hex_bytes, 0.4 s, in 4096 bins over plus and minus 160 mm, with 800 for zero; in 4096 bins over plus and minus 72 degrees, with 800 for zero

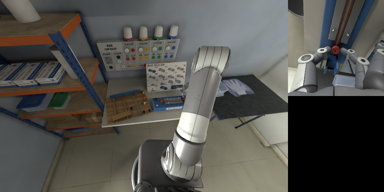R 389 742 555, 0 100 0, -33 0 95, 28, tips 0 -27 175, 30 119 162, 0 24 177, -30 121 160. Base. Camera 1683, 0 79 61, 100 0 0

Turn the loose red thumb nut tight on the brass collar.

8028028058017FD68CE2080083F7F28008097F98007AD7E58008027F9800800800
